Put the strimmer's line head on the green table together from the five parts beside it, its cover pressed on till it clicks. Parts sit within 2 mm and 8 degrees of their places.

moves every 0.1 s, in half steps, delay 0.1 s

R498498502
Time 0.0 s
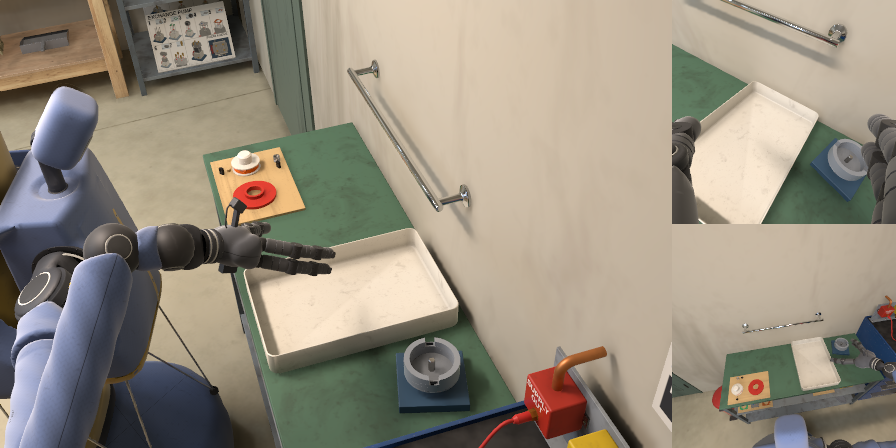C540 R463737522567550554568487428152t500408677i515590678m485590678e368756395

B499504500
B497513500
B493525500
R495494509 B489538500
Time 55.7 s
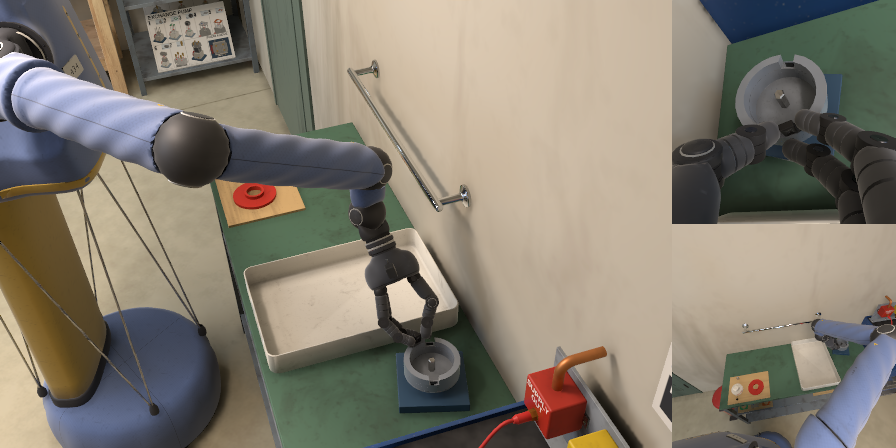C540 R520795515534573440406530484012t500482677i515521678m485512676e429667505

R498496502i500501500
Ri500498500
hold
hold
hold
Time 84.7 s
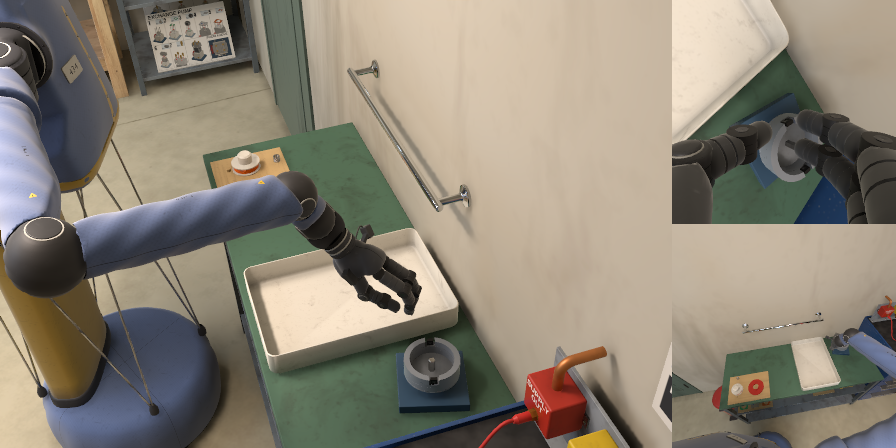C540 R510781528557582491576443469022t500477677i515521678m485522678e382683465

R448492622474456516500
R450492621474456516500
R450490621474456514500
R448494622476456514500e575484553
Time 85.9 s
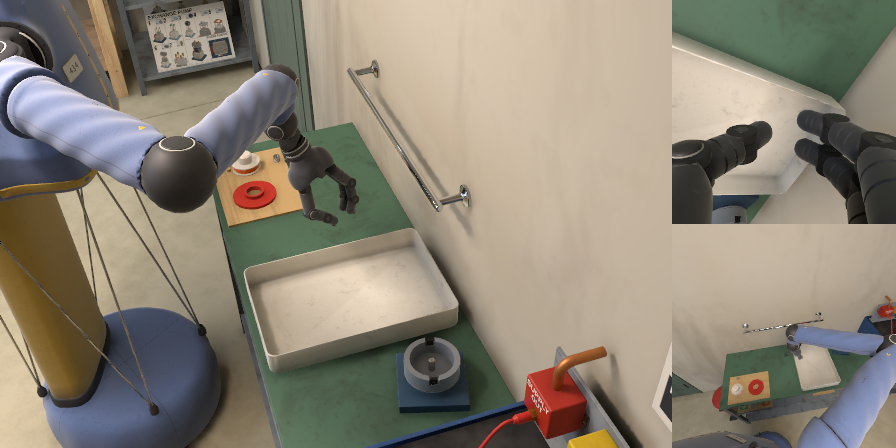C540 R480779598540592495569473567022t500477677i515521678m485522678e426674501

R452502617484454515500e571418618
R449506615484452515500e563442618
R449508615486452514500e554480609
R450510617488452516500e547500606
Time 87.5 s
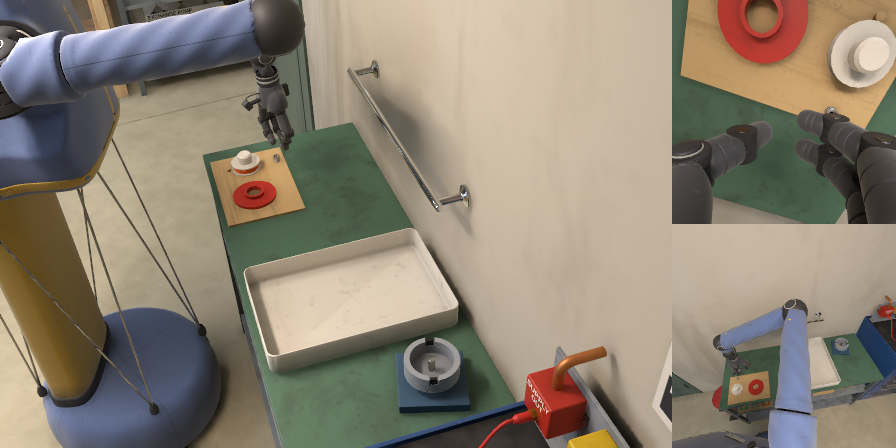C540 R439791697504600499440503580022t500477677i515521678m485522678e457663603

R476554554501476506500e497542555
R486560528502488502500e499542531
R494556513502496500500e500542514
R498536502e501530504
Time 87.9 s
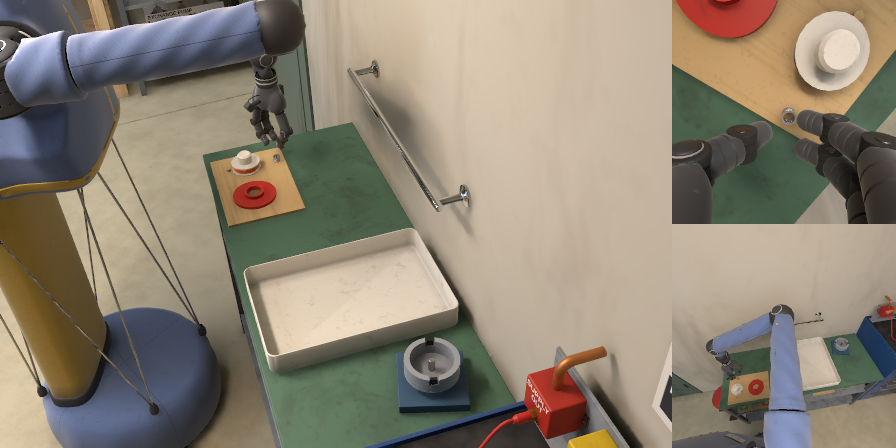C540 R434802707500600500428500569022t500477677i515521678m485522678e456671612

R498514500
hold
hold
hold
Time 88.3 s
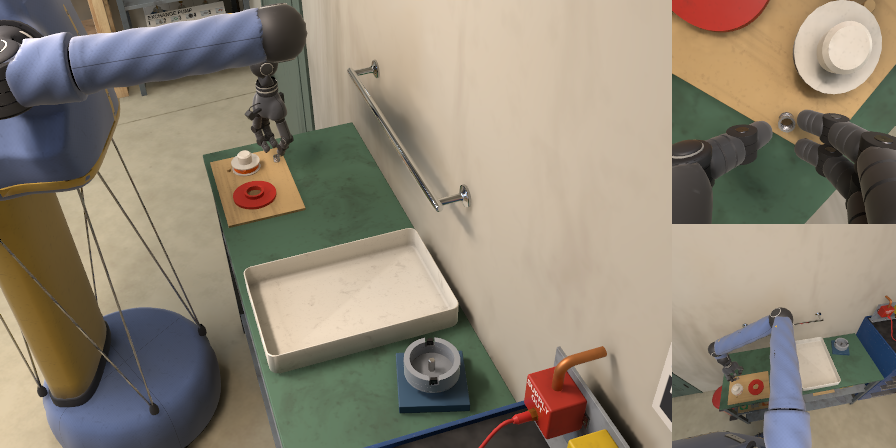C540 R434806707500600500428500570022t500477677i515521678m485522678e456673612

hold
hold
R500500500
hold
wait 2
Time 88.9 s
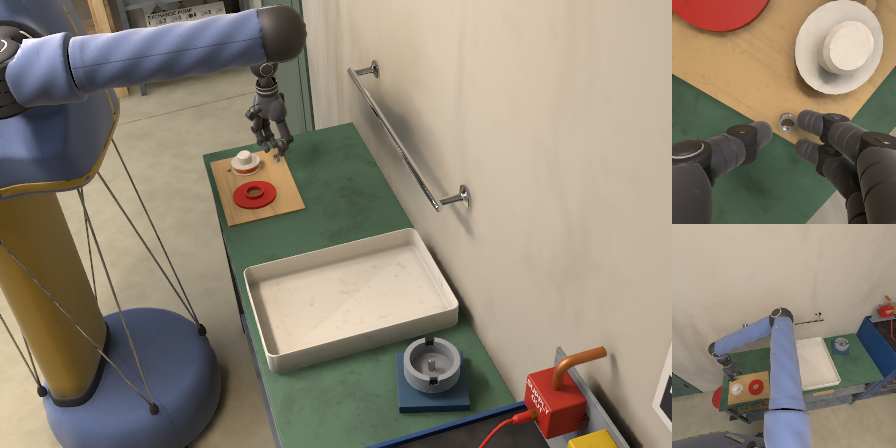C540 R434806707500600500428500570022t500477677i515521678m485522678e456673612

R500510502
R500520502
R500524502
R500520502
R498520500
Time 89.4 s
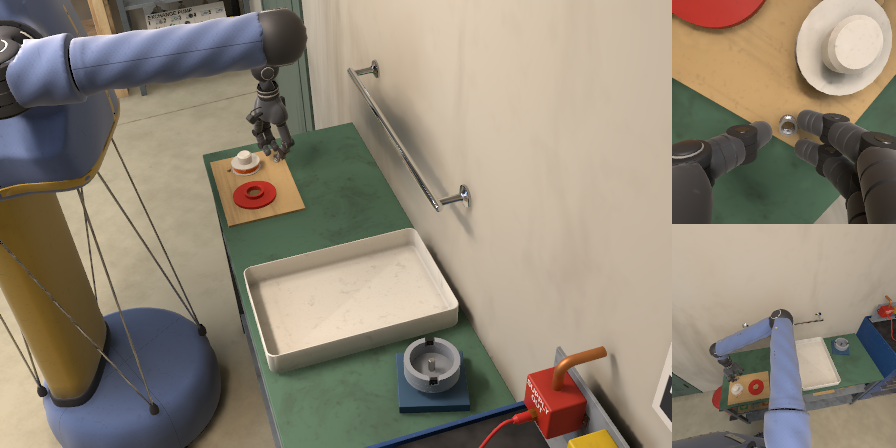C540 R435810707500600500428500570022t500477677i515521678m485522678e456676613

R498518500
hold
hold
R498498502
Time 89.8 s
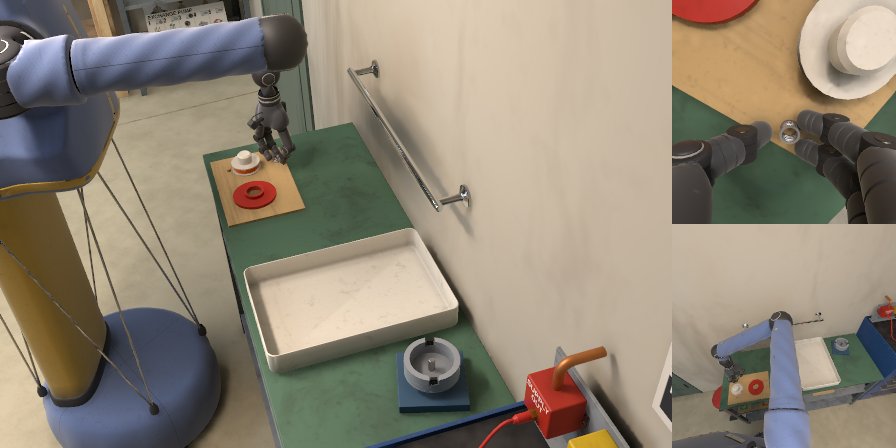C540 R435813707500600500428500570022t500477677i515521678m485522678e456678613

Rt500505500i500496500m500495500
hold
Rt500505500i500496500m500495500
Rt500505500i500495500m500495500
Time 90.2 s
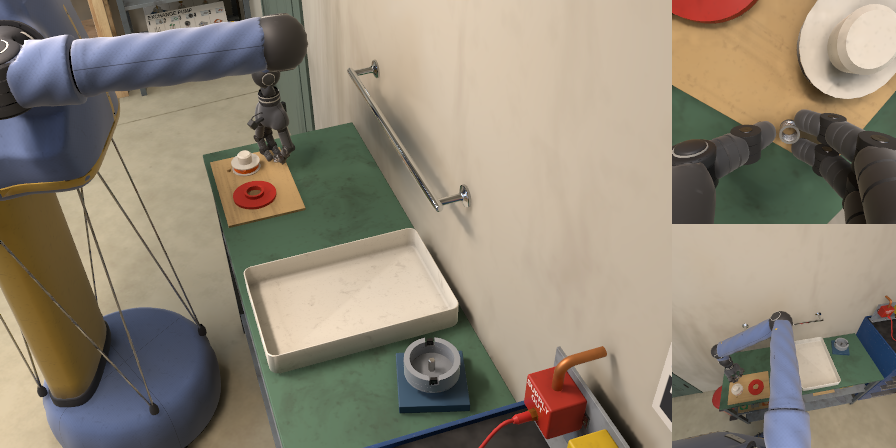C540 R435813707500600500428500570013t500482677i515518678m485517678e456678613

Rt500505500m500495500
Rt500501500i500495500m500495500
Rt500502498i500499499m500499499
Rt500505497i500497498m500497498
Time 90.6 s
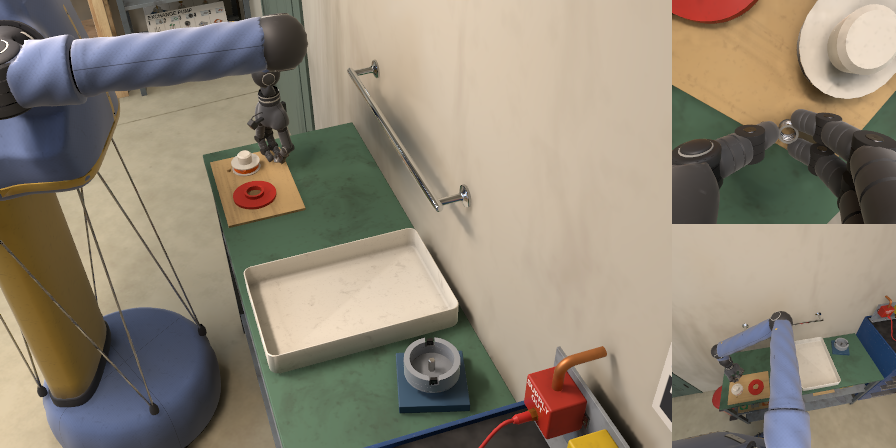C540 R435813707500600500428500570009t500483677i515515678m485514679e456678613

Rt500506497
Ri500497499
Rt500504499
hold
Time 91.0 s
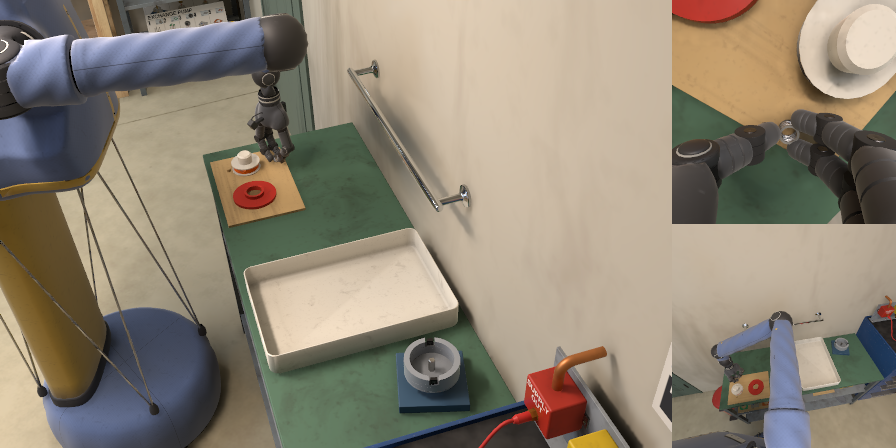C540 R435813707500600500428500570007t500485676i515516678m485514677e456678613

Rm500498500
R498482500t500502500i500497499m500499500
R498456500
R503430491e503450479
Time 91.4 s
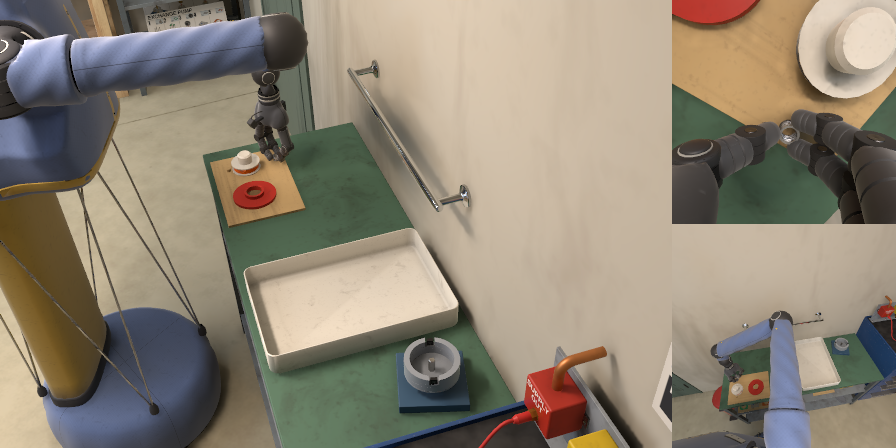C540 R435811707500600500428500570007t500485676i515516678m485514678e456678613

R510412474500504498500t500503499e502434463
R522414446501508494500t500504498m500498499e504436435
R533438416503514491500i500496499m500497499e504452408
R544460392502518490500t500505499
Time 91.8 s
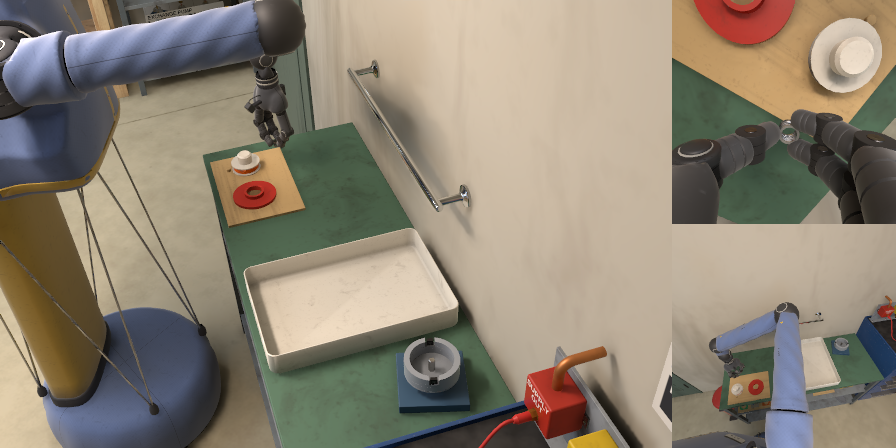C540 R438795700504600501431502572007t500485676i515516678m485514678e457665605

R546474383502520488500t500504499
R546478383502520488500
R547478385504520487500e487476377
R547478385504520487500e480476376
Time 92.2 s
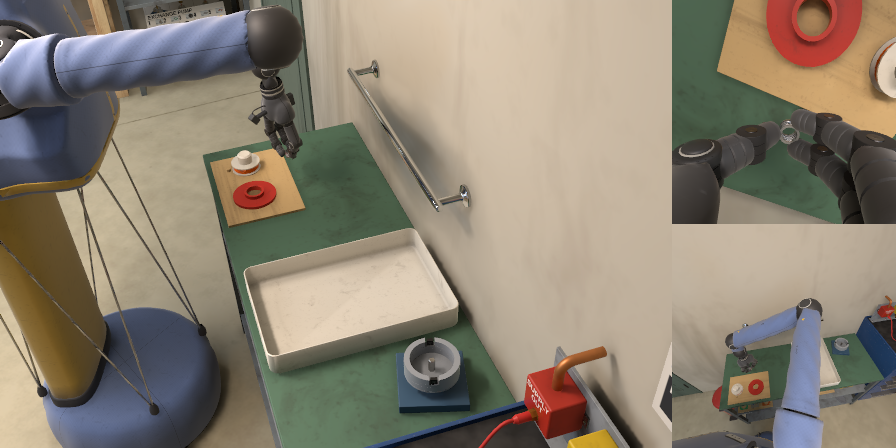C540 R450789673514599503444505583007t500485677i515515678m485514678e456658574

R546478383504520487500e474480376
R549478385504520487500
R549480385504520487500
R549482385504518489500e455494369
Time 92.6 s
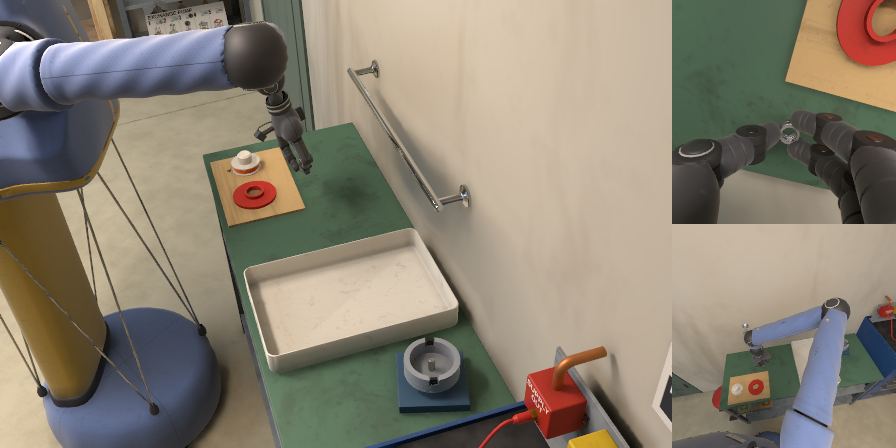C540 R461785648523597504457506590007t500485677i515515678m485514678e449654547

R549482385505518491500e449498368
R549482385507520493500e441502370
R547484385507520495500e436506374
R548486383505520495500e430506377
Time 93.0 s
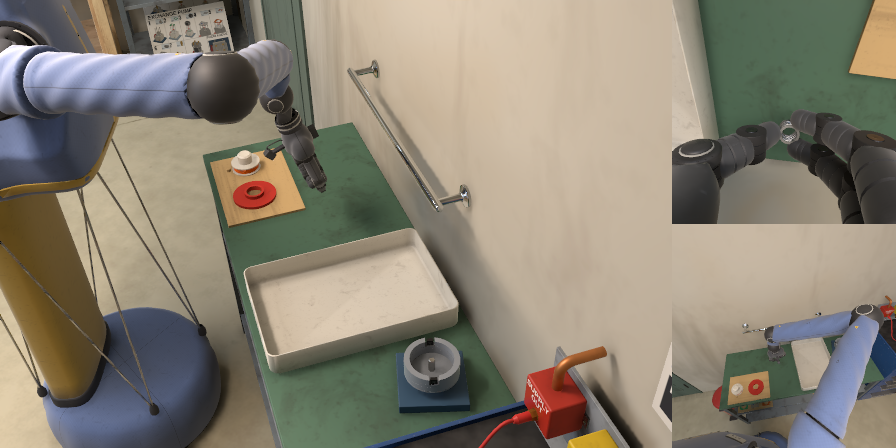C540 R470782627528596506468504595007t500485677i515515678m485514678e441653527

R551486385506518497500e427508386
R551488385506518499500e427514394
R551490385506520499500e429516406
R551492385506520501500e427514412
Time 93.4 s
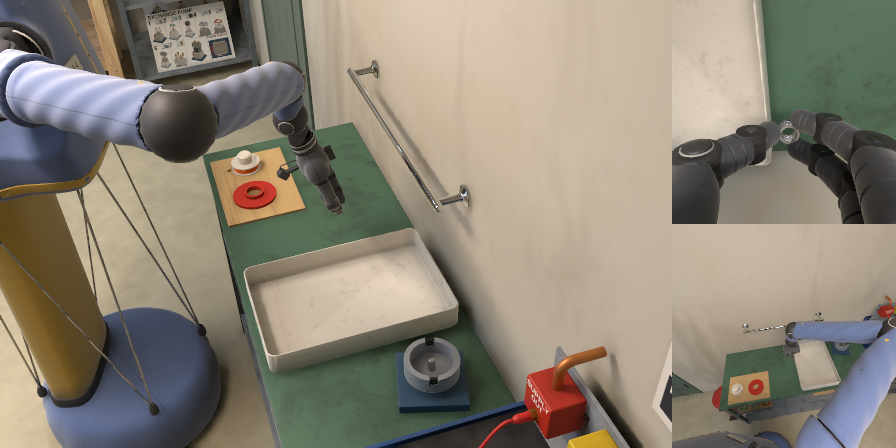C540 R482780599530595506483499599007t500485677i515515678m485514678e423655500

R551492385507518503500e434514427
R550492383505518505500e439514437
R550494383505520507500e447514448
R553498384506520509500e460512462
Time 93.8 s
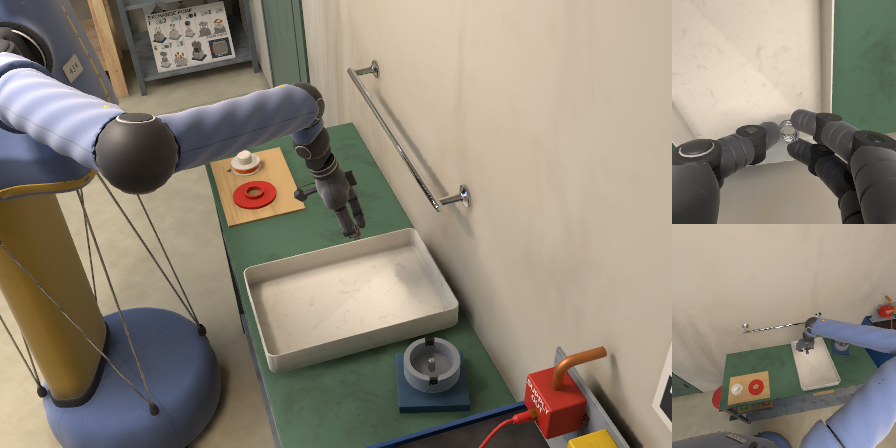C540 R492779577527596507495495600007t500485677i515515678m485514678e413657489

R553498384504518510500e469508472
R553500384504518512500e481510483
R550500383504520514500e488510488
R550500383502520514500e502510500
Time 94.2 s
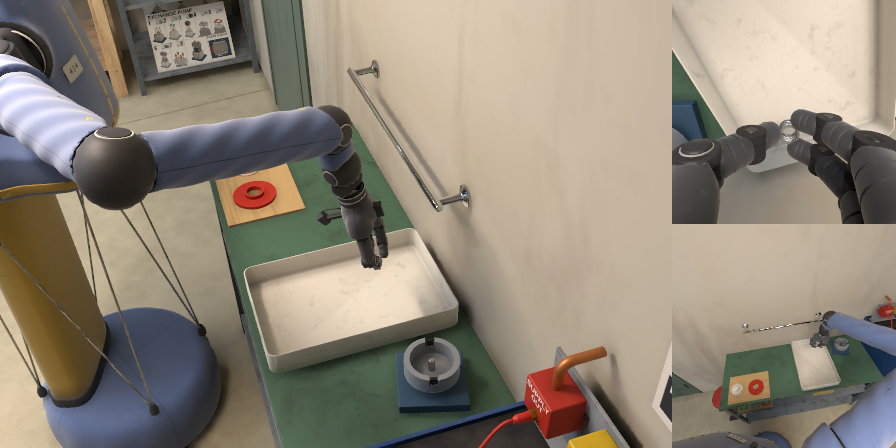C540 R503780553520598508509491599007t500485677i515515678m485514678e406658482

R552502382500520514500e514508510
R553504384500520514500e525508520
R553502384500520514500e535506529
R551502387500518514500
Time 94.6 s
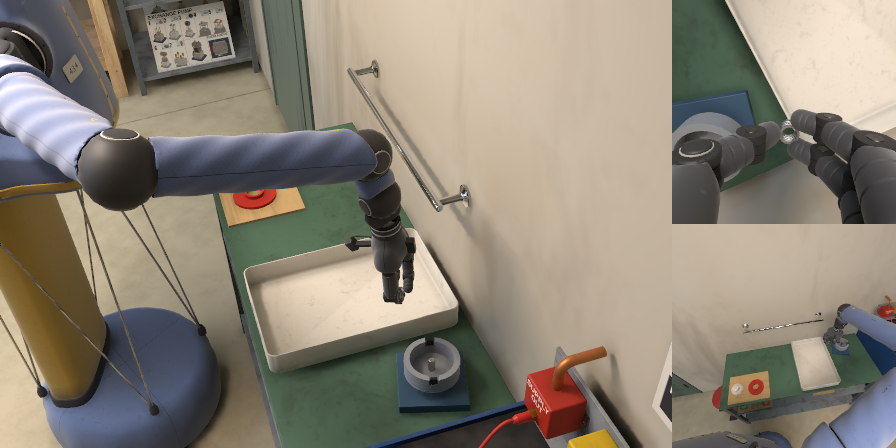C540 R514781528510599508524490597007t500485677i515515678m485514678e407660483

R551502385498518514500
R545512400498518512500
R536530421497514509500
R521546450497508507500
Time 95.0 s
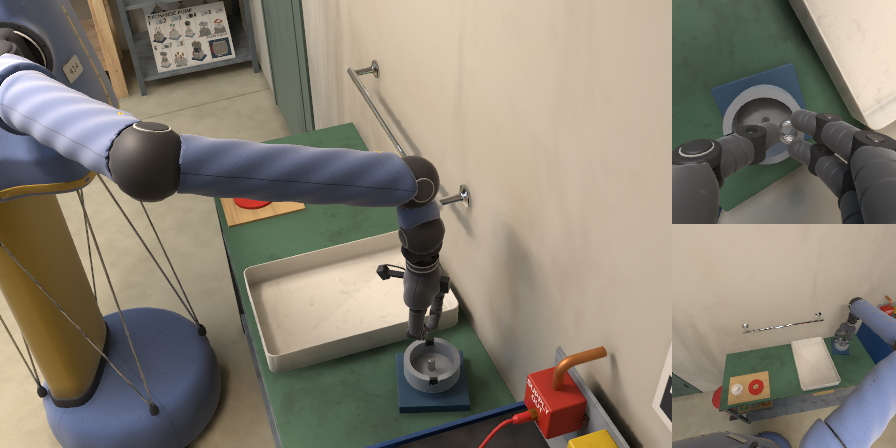C540 R524785503500600508538493592007t500485677i515515678m485514678e418664493

R508552476496504503500e536538535
R501540496e522528521
R498520502
hold
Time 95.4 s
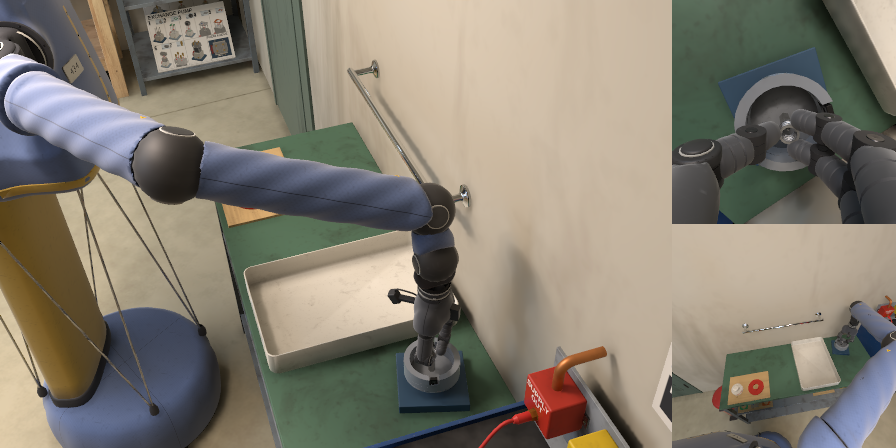C540 R526793500499600507539494592007t500485677i515515678m485514678e422668496

hold
hold
hold
R496496503
hold
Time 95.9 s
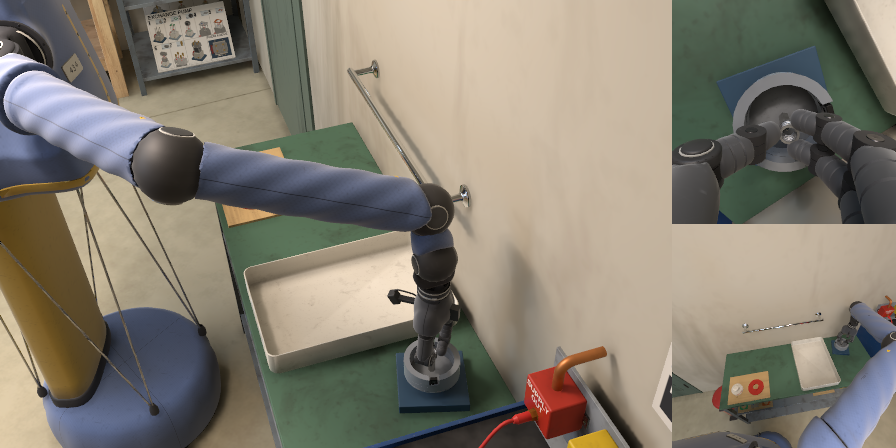C540 R526794500499600507539494592007t500485677i515515678m485514678e422668496

R496494503
hold
hold
hold
R498502502498500502500
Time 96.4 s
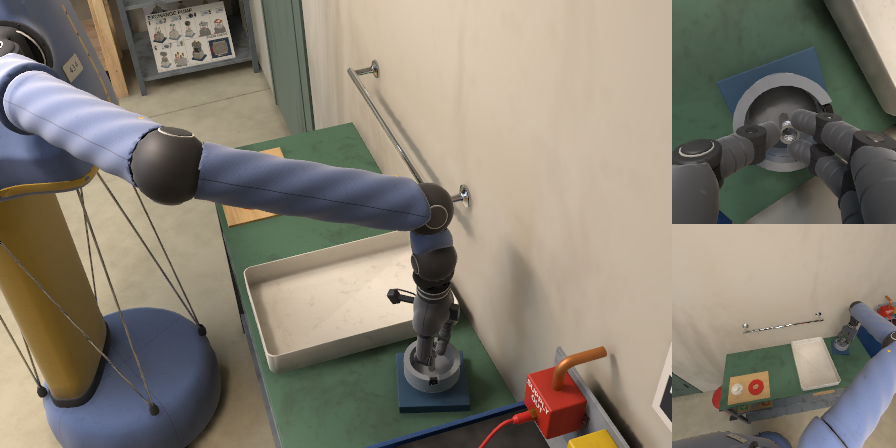C540 R526793500499600507539494592007t500485677i515515678m485514678e422668496

R498508500494500503500
R498512502
R496512503496500501500
R496512503
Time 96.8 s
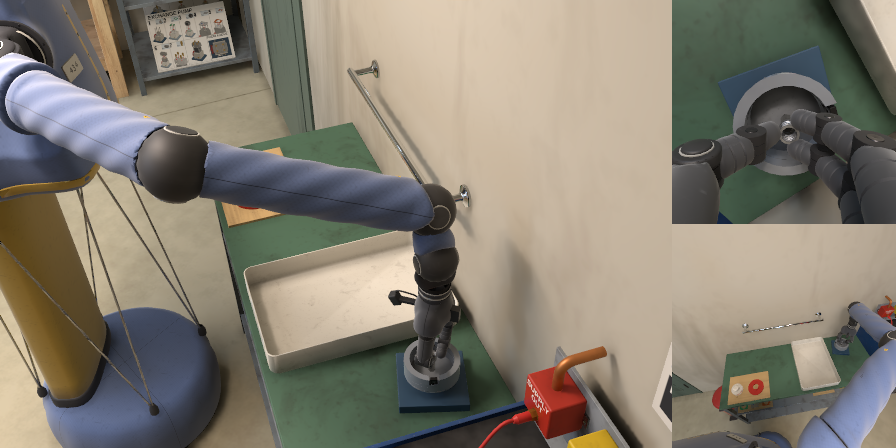C540 R526796500498600504539497592007t500485677i515515678m485514678e424670498

R496512503
R498512502
R498510502
hold
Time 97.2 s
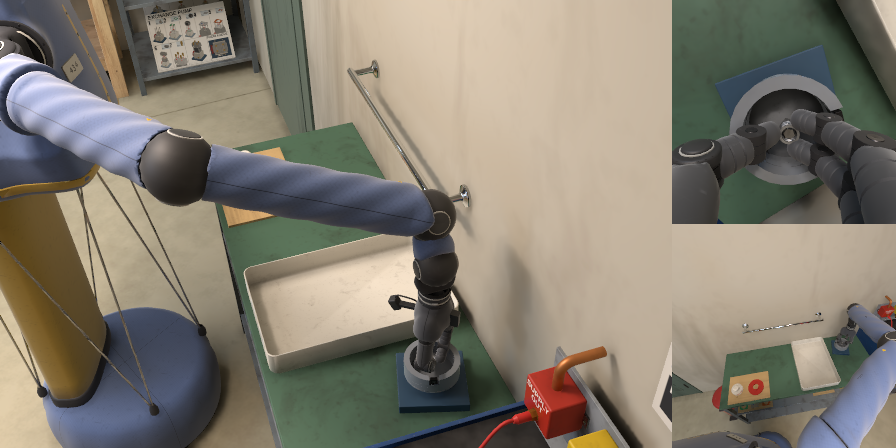C540 R526799500498600503539498592007t500485677i515515678m485514678e424671499

R496500501
hold
hold
Rt500503499m500498500
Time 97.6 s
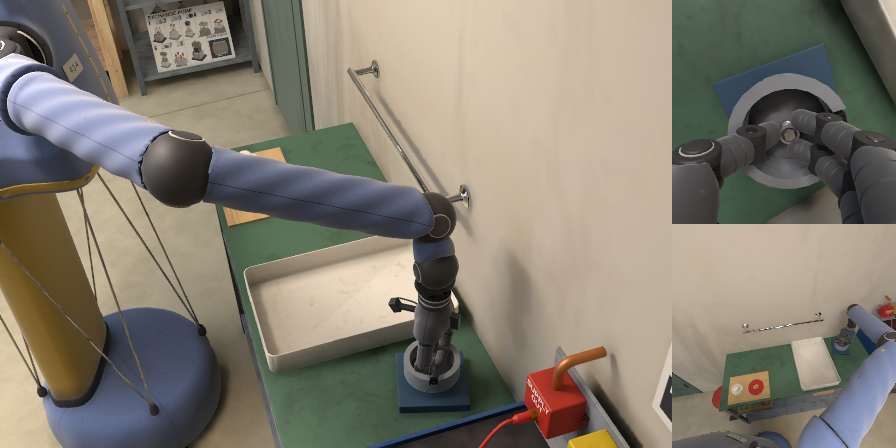C540 R526800500498600503539498592007t500485677i515515678m485514678e424672498

Rt500501500i500499500m500499500
Rt500499500i500501500m500501500
Rt500498500i500502500m500502500
Rt500497500i500504500m500504500
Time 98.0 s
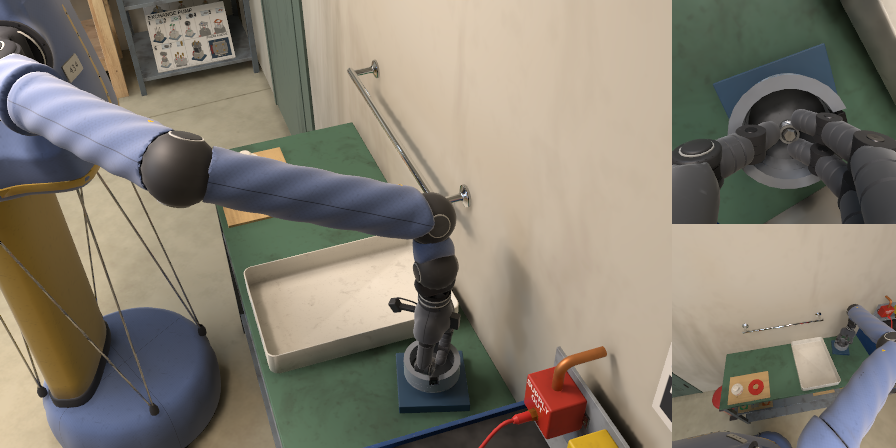C540 R526800500498600503539498592009t500484677i515516678m485515678e424672498

Rt500497500
hold
Rt500498500i500500499
Ri500499500
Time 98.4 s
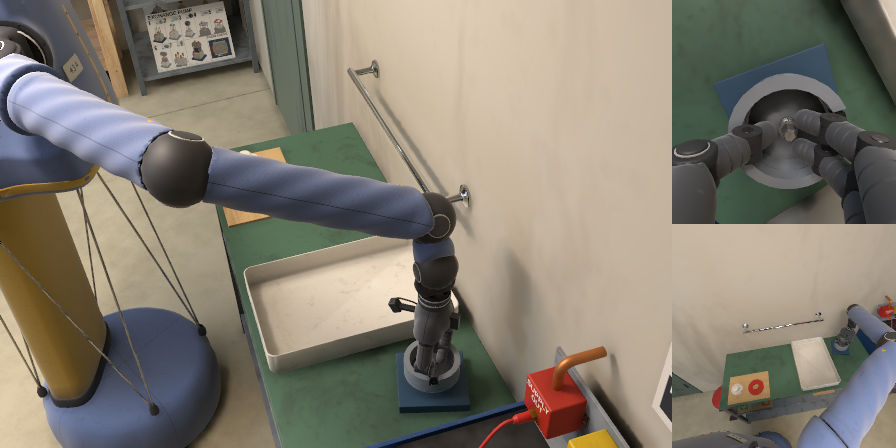C540 R526800500498600503539498592015t500481677i515520678m485518678e424672498

hold
hold
R498470502
R497442507
R487416520502498498500e484456486
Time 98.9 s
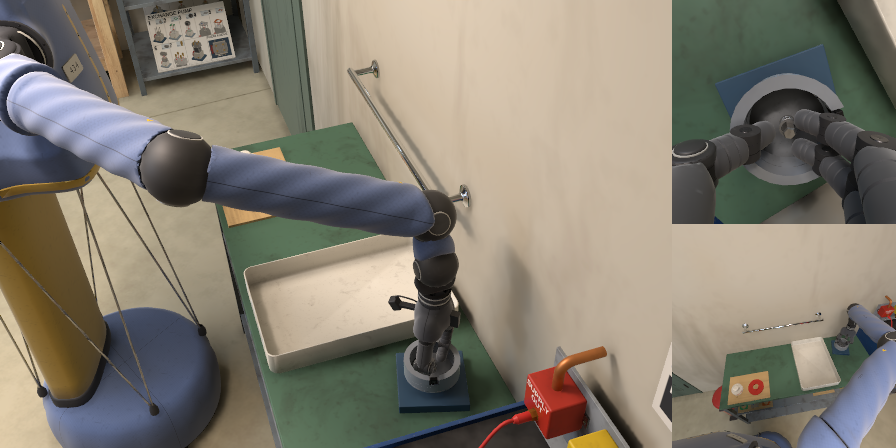C540 R526795500498600504539498592016t500480677i515519678m485519678e423669497

R474412541501494496500t500496500i500503500m500503500
R456432570501488492500t500488500i500512500m500512500
R444460596502482490500t500483500i500517500m500517500
R436480607502480488500
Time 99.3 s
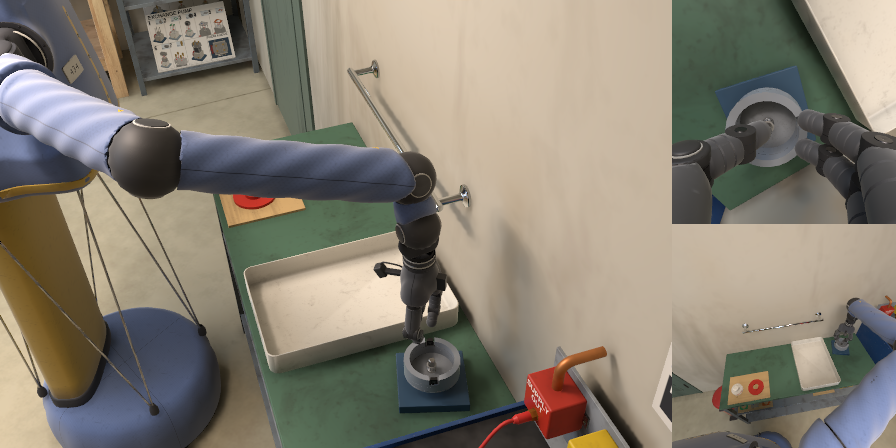C540 R518782513504600504532495595036t500470677i515528678m485528678e413660488

R435486612502480488500e455496460
R435486613502480488500e463494469
R433486616504480487500e468496475
R433486614502480488500
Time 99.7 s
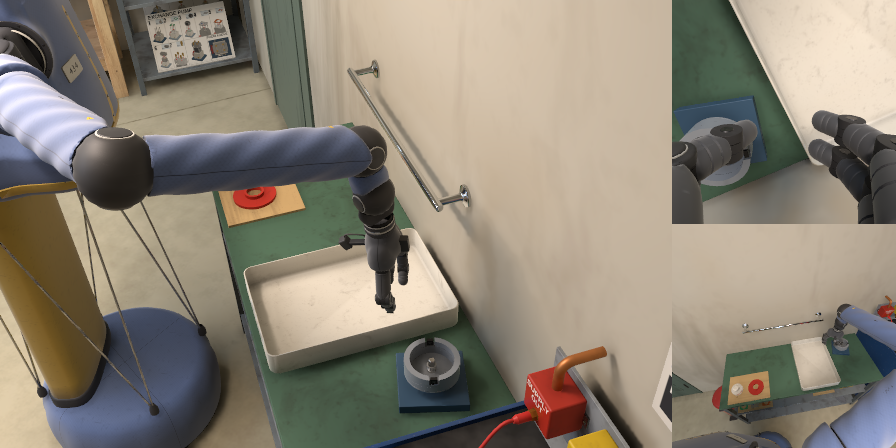C540 R506779536513599506517492598051t500462677i515536678m485536678e404658481

R433486612502480486500
R435488613502480486500
R435490612500480488500e500500500
R435490612500480490500e509492509
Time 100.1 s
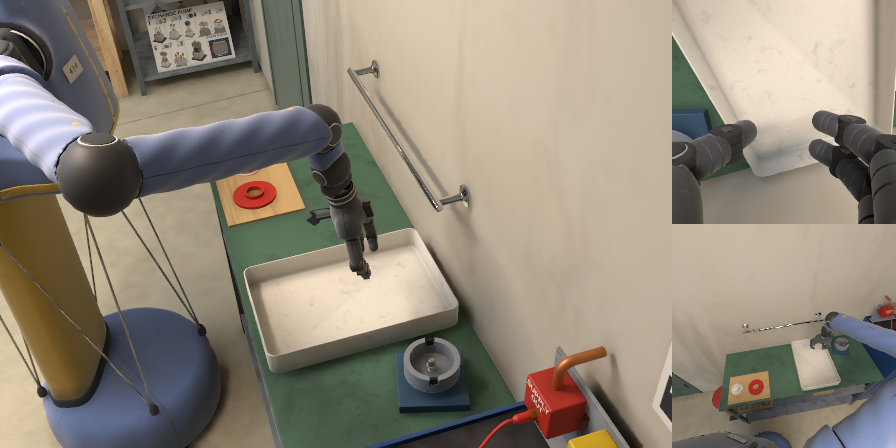C540 R493777558522597508502492600051t500462677i515536678m485536678e402658479

R435490613500480490500
R435492612498480490500
R435494612499480492500e533496527
R435496612499480492500
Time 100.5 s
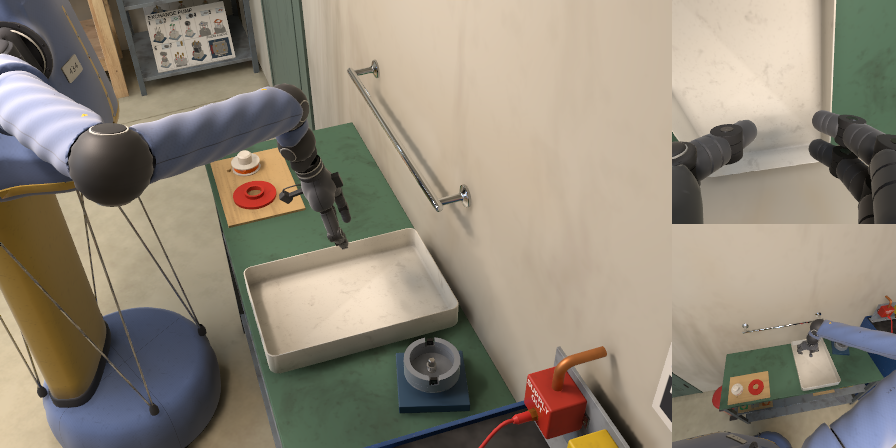C540 R481776579527596509489493599051t500462677i515536678m485536678e405657482

R435496612497480494500
R435498612497480494500e558492558
R437500611497482496500
R437500611495482497500
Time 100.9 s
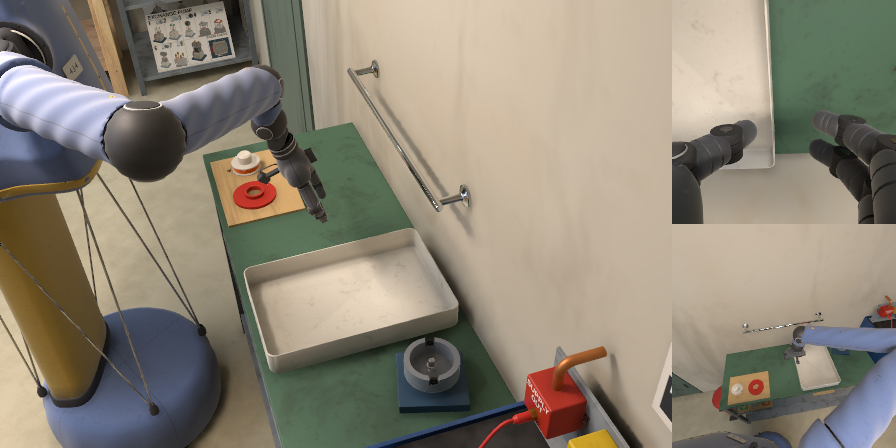C540 R467776604531594512474497597051t500462677i515536678m485536678e420653496

R435502612496480499500
R437502611496480501500e570492594
R436504609496480501500e569492607
R437506611496480501500e566494611
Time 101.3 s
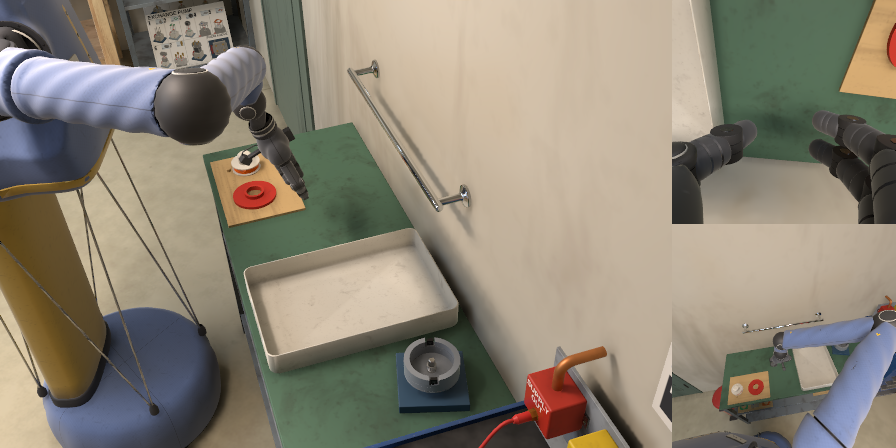C540 R454776627530595513461500592051t500462677i515536678m485536678e436651518

R437508611496480503500e561502616
R437508611497480505500e555504619
R436508609497480505500e549508620
R436510609497480505500e544510623
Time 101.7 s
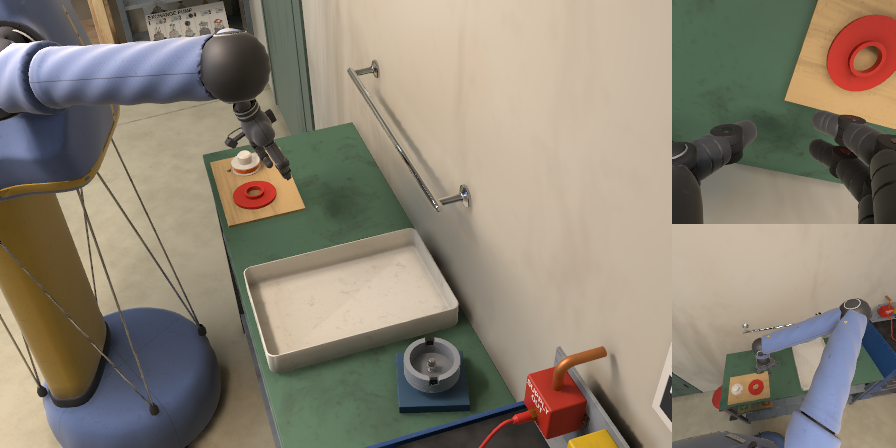C540 R441779650526596514448502585051t500462677i515536678m485536678e448651545

R438512611497480505500e537512622
R438512611497480507500e529514623
R438512611497480507500e523516622
R438510609497478505500e517518621
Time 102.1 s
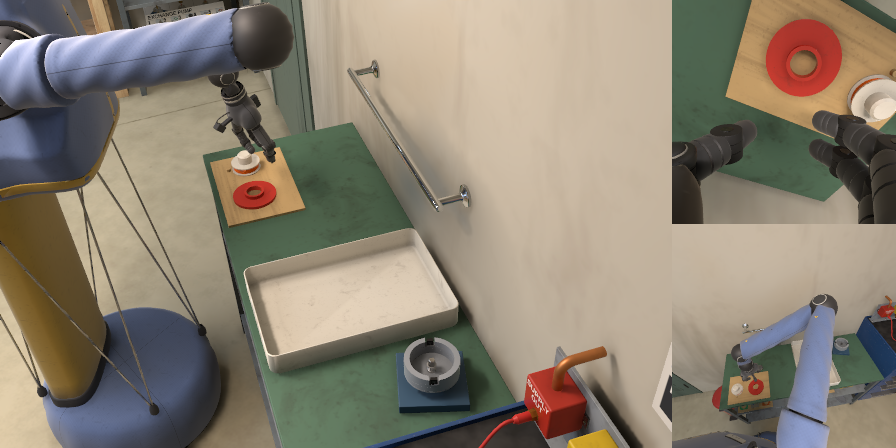C540 R430781670521597514438502578051t500462677i515536678m485536678e454652567

R438512609499478504500e512522614
R440516605499480504500e507526608
R446524596499484504500e503532599
R459542571499488504500
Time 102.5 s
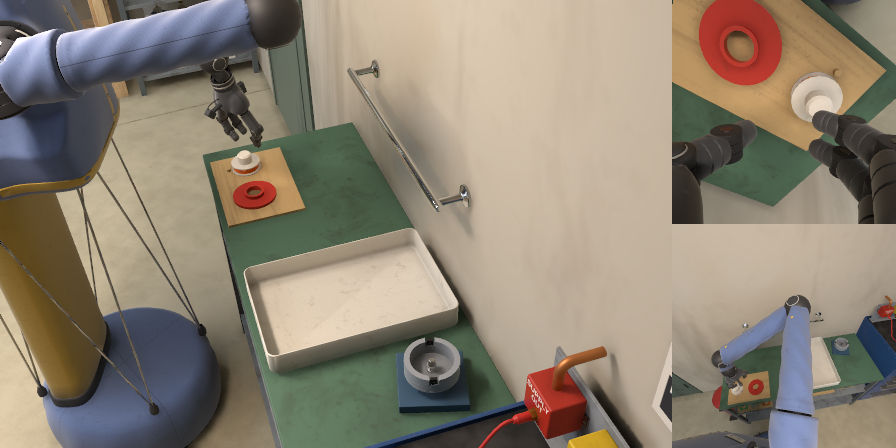C540 R416786694515598515426501567051t500462677i515536678m485536678e456657599

R473554549500492502500
R486560525502494502500
R491552509
R498532500
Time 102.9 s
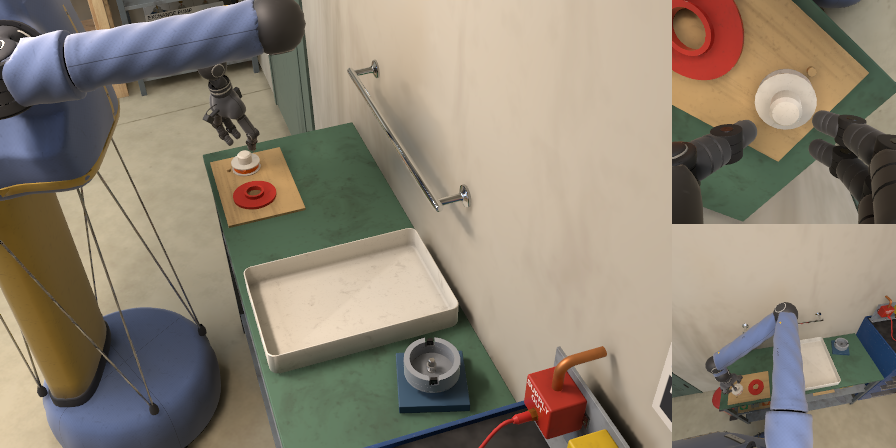C540 R412797701513598516423500564051t500462677i515536678m485536678e457668606

hold
R498498502
hold
R498500502
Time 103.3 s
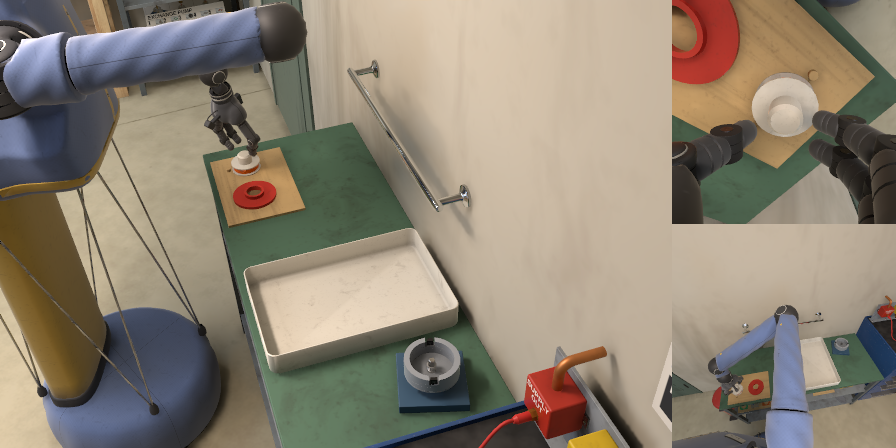C540 R412799701513598516423500564051t500462677i515536678m485536678e457669606

R498510502
R498520502e500510502
R498522502e503514506
R498520502
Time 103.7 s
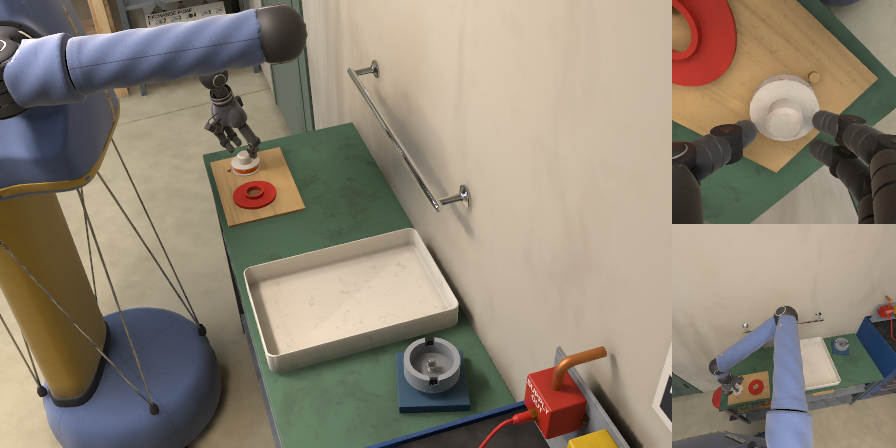C540 R412802701513598516423500564051t500462677i515536678m485536678e457671607

R498520502
R498518502
R498510502
hold
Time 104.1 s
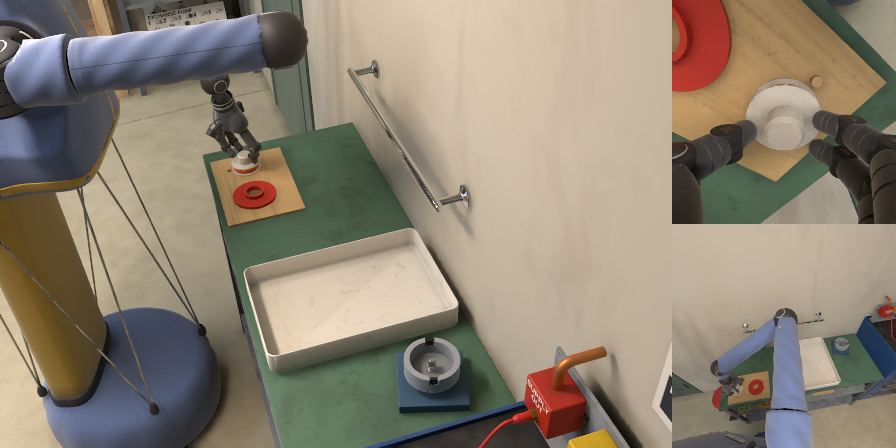C540 R412806701513598516423500564051t500462677i515536678m485536678e457674607

hold
Rt500505500i500495500m500495500
Rt500506500m500494500
Rt500506500i500494500m500494500
Rt500506500i500494500m500494500
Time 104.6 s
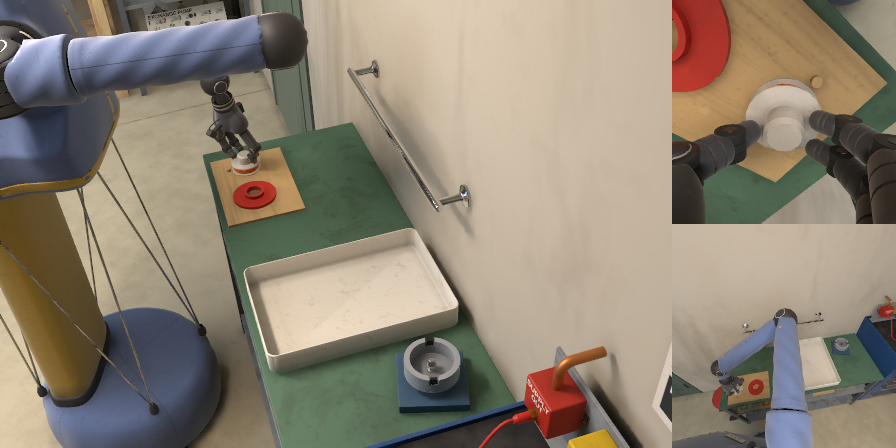C540 R412806701513598516423500564041t500468677i515531678m485531678e457674607

Rt500506500i500494500m500494500
Rt500501500i500494500m500494500
Ri500499500m500494500
Rt500504499i500498499m500498499
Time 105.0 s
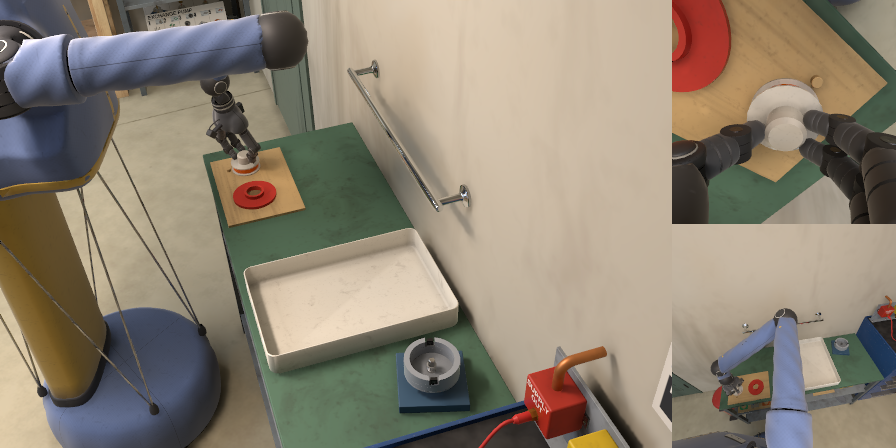C540 R412806701513598516423500564033t500470677i515527679m485526679e457674607

Rt500509497i500496498m500497498
Rt500511497i500495498m500496498
hold
Rt500508498i500494499m500494499
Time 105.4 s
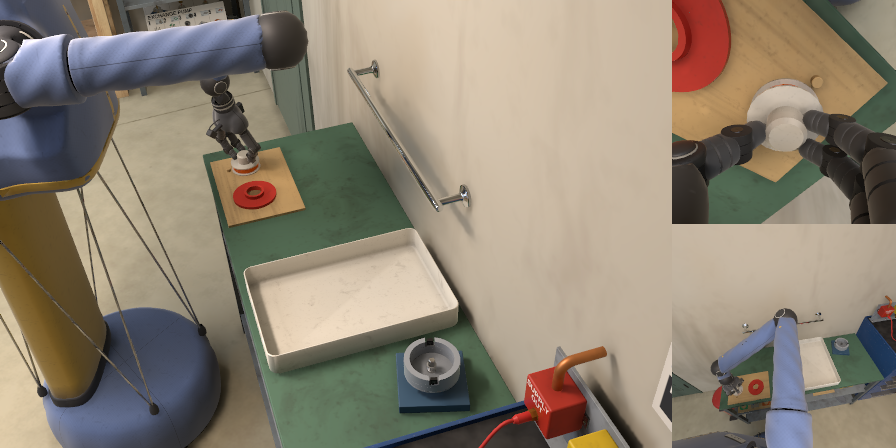C540 R412806701513598516423500564031t500473677i515527678m485526678e457674607

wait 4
R498500500
hold
R498500500
hold
hold
R498472500
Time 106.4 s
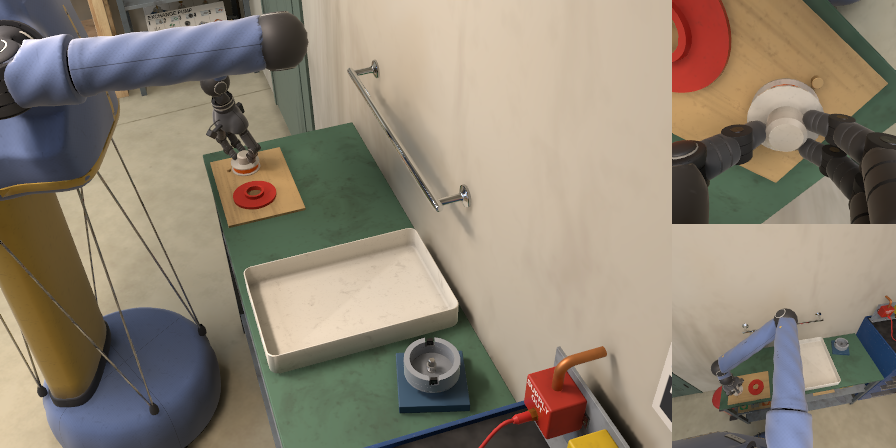C540 R412806701513598516423499564031t500473677i515527678m485526678e457675607

R500442498
R508414485500504498500t500509498i500493498m500493498
R519408465498510498500i500492498e497420456
R536424434499516496500t500510497m500492498e498426421
